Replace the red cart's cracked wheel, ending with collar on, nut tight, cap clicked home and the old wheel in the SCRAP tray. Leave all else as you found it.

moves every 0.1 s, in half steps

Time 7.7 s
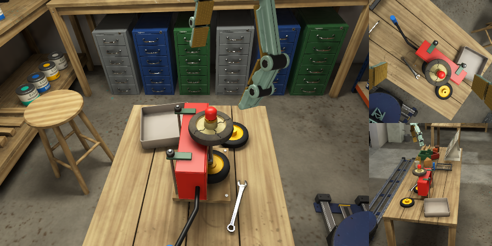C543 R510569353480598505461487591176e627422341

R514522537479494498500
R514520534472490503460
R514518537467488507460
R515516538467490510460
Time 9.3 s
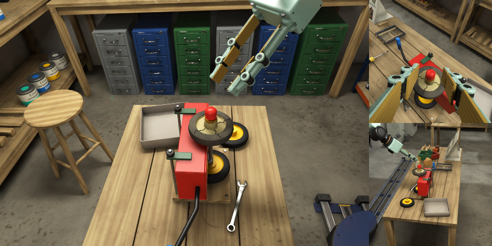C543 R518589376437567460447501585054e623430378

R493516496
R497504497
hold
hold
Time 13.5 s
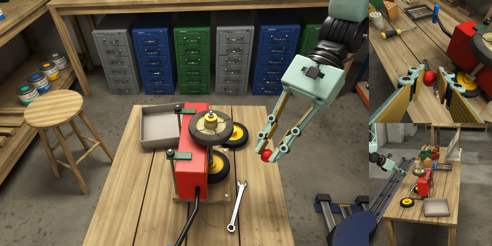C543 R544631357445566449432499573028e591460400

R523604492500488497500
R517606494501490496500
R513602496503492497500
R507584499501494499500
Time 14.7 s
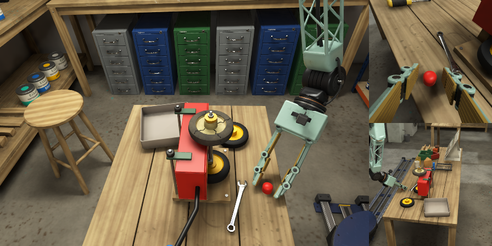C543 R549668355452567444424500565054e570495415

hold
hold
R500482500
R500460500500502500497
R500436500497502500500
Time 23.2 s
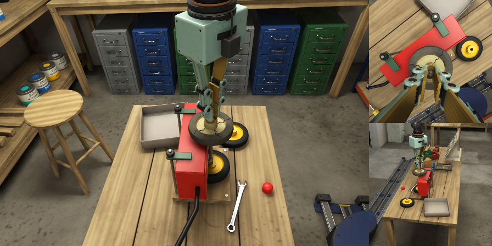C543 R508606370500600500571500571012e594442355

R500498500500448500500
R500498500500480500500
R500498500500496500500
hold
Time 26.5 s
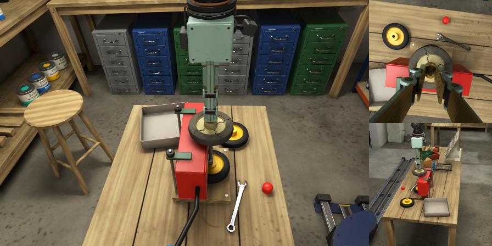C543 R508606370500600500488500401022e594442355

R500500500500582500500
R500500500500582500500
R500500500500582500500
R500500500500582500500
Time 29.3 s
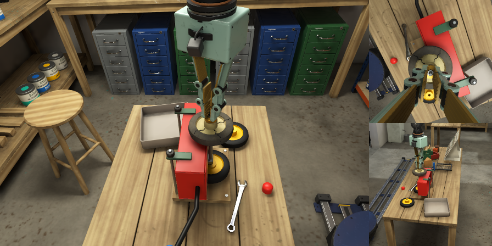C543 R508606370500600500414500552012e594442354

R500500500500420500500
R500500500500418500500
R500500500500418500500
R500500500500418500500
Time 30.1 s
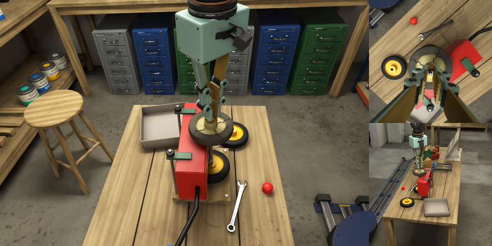C543 R508606370500600500424500435012e594442355

R500500500501418499500
R500500500500418500500
R500500500500418500500
R500500500500418500500
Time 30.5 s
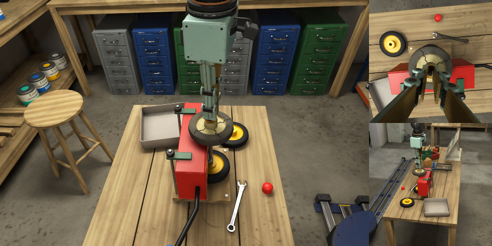C543 R508606370500600500476500403012e594442355

R500500500500418500500
R500500500500418500500
R500500500500420500500
R500500500500420500500
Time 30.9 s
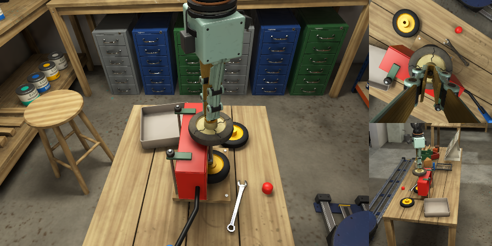C543 R508606370500600500536500407012e594442355

R500500500500418500500
R499500499500418500500
R499500499500418500500
R500500500500418500500
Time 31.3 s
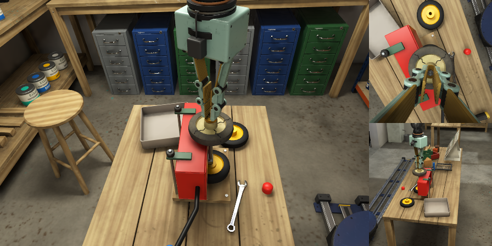C543 R508606370500600500584500446012e594442355

R500500500500418500500
R500500500500418500500
R499500499500418500500
R500500500500418500500
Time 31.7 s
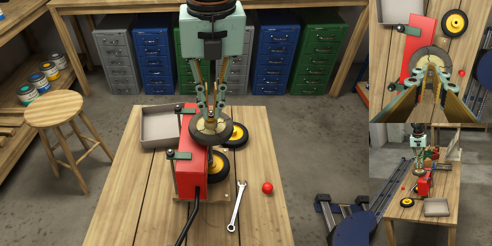C543 R508606370500600500600500505012e594442355

R500500500500418500500
R500500500500418500500
R501500499500420500500
R501500499500418500500
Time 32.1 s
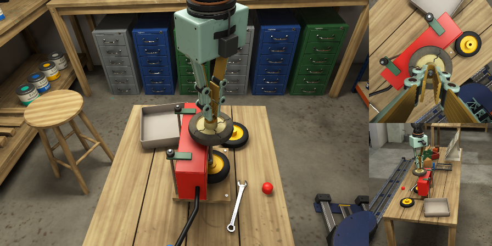C543 R508606370500600500578500562012e594442355

R501500499500426500500
R500500500500456500500
hold
hold
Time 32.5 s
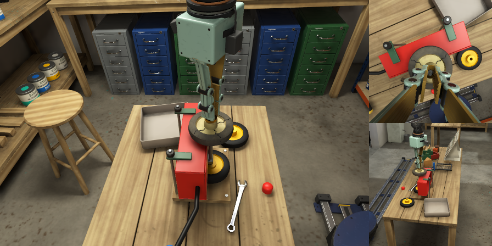C543 R508606370500600500558500581012e594442355

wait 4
R501502499
hold
hold
R500502500500500500510
hold
hold
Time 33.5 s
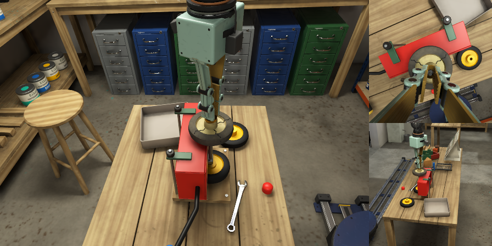C543 R508606370500600500558500581015e594442355

hold
R500500500500508500500
R500500500500538500500
R500500500500568500500
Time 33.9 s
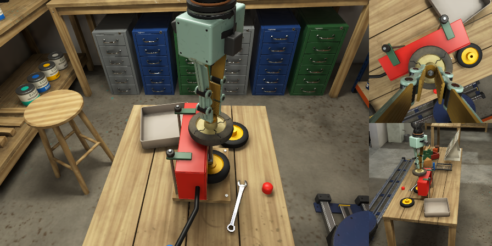C543 R508606370500600500563500578022e594442355

R500500500500580500500
R500500500500582500500
R500500500500582500500
R500500500500582500500
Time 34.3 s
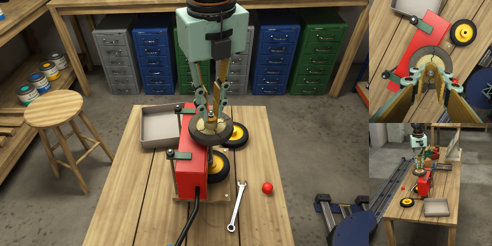C543 R508606370500600500598500521022e594442355

R500500500500582500500
R500500500500582500500
R500500500500582500500
R500500500500582500500
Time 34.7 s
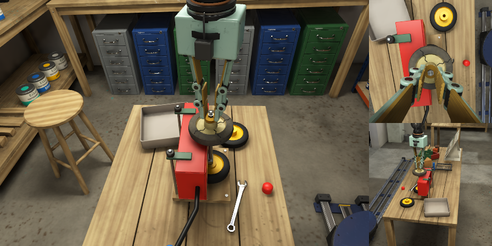C543 R508606370500600500594500467022e594442355

R500500500500582500500
R500500500500582500500
R500500500500582500500
R500500500500582500500
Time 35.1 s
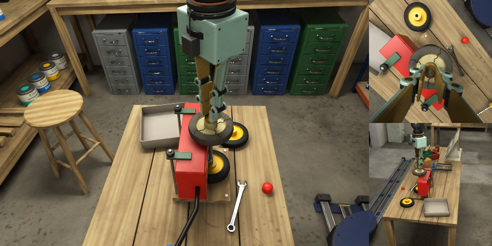C543 R508606370500600500557500418022e594442355

R500500500500582500500
R500500500500580500500
R500500500500580500500
R500500500500582500500
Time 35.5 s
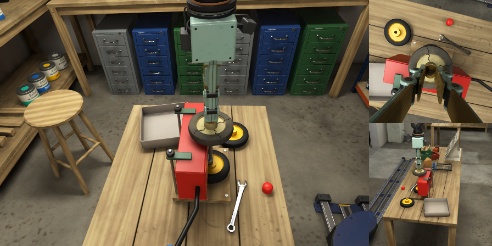C543 R508606370500600500491500400022e594442355

R500500500500582500500
R500500500500582500500
R500500500500582500500
R500500500500582500500
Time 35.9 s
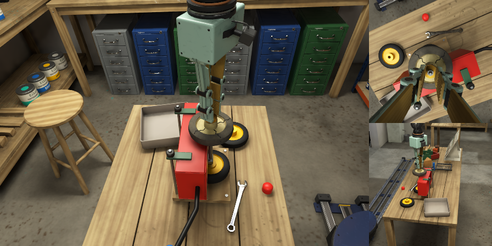C543 R508606370500600500441500420022e594442355

R500500500500582500500
R500500500500582500500
R500500500500582500500
R500500500500580500500
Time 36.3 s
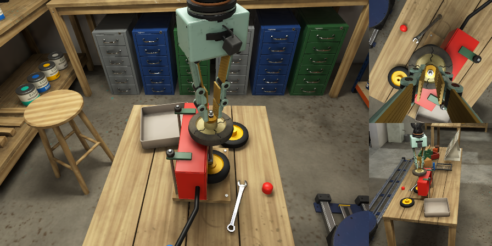C543 R508606370500600500403500477022e594442355

R500500500500580500500
R500500500500582500500
R500500500500582500500
R500500500500582500500
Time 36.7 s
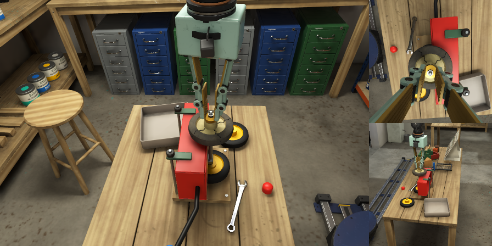C543 R508606370500600500408500538022e594442355

R500500500500582500500
R500500500500582500500
R500500500500582500500
R500500500500562500500
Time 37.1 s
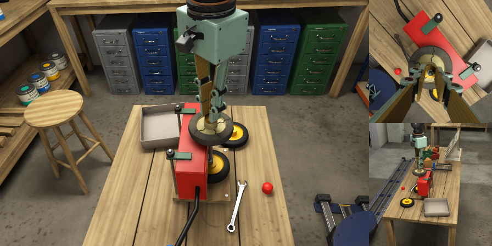C543 R508606370500600500447500585022e594442355

R500500500500530500500
hold
hold
R501500499500498500478
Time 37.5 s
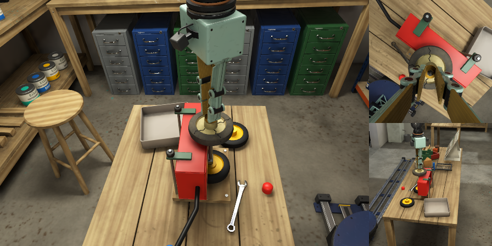C543 R508606370500600500459500591022e594442355

hold
hold
hold
hold
hold
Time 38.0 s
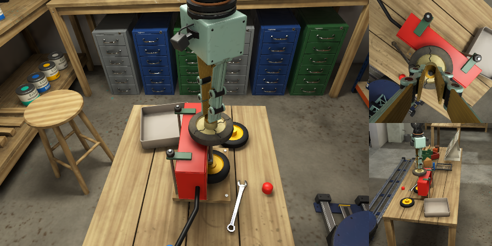C543 R508606370500600500459500591018e594442355

hold
R500500500
hold
hold
R500500500500482500500
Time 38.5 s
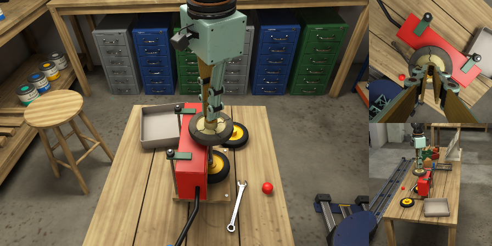C543 R508606370500600500459500591012e594442355

R500500500500448500500
R500500500500426500500
R500500500500418500500
R500500500500418500500
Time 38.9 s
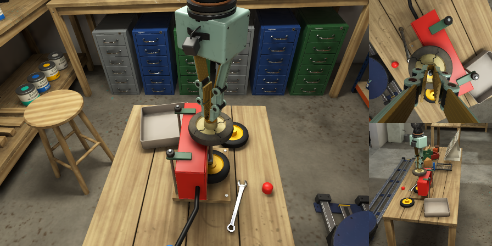C543 R508606370500600500426500567012e594442355

R500500500500418500500
R500500500500418500500
R500500500500418500500
R500500500500418500500
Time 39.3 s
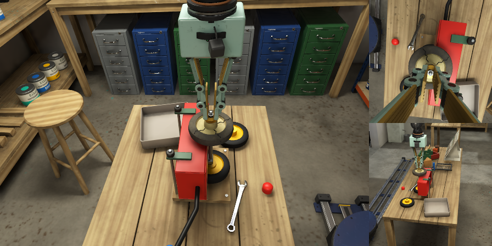C543 R508606370500600500401500511012e594442355

R500500500500418500500
R500500500500418500500
R500500500500420500500
R500500500500420500500
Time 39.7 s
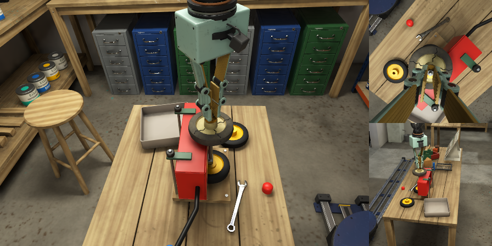C543 R508606370500600500417500444012e594442355

R500498500500418500500
R500498500500418500500
R500498500500418500500
R500498500500418500500
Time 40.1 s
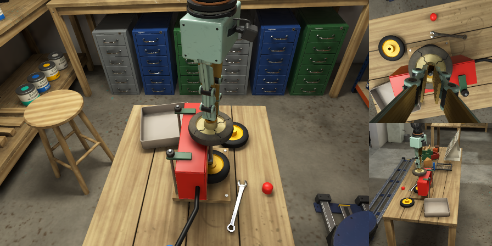C543 R508606370500600500458500409012e594442355

R500498500500418500500
R500498500500420500500
R500498500500418500500
R500498500500418500500
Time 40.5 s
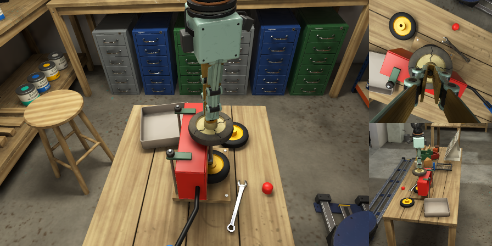C543 R508606370500600500526500404012e594442355

R500498500500418500500
R500498500500418500500
R500498500500418500500
R500498500500420500500
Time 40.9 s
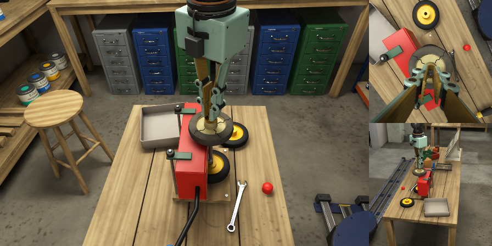C543 R508606370500600500573500431012e594442355

R500498500501420501500
R500498500501418501500
R500498500500418500500
R500498500500418500500
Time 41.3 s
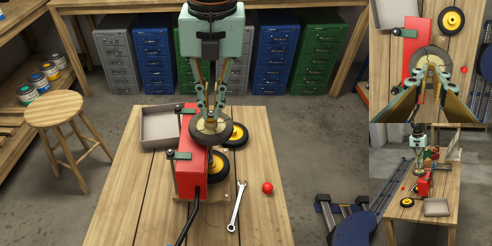C543 R508606370500600500599500487012e594442355

R500498500500418500500
R500498500501418499500
R500498500500418500500
R500498500500418500500
